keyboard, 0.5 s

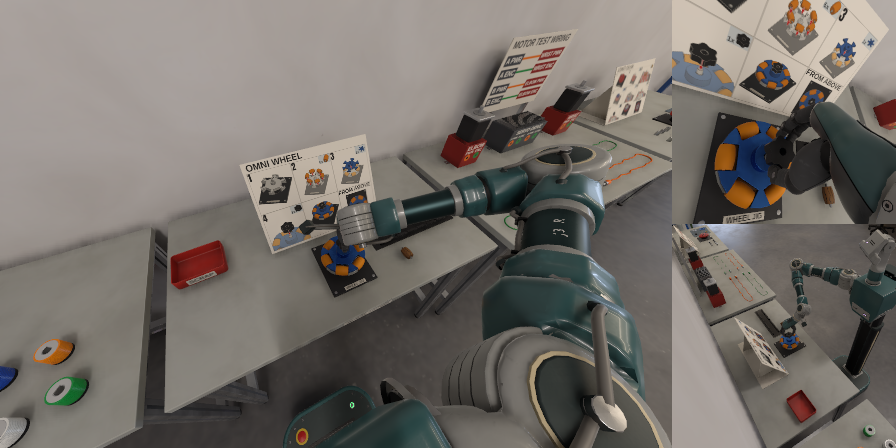R 23 524 382, 0 100 -1, -4 1 100, 36, tips 15 22 124, 24 73 125, 6 73 125, -10 43 56, -22 42 51. Base. Head -26 49. Camera 646, 0 76 65, 100 0 0

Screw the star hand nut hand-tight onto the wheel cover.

> f4 x15
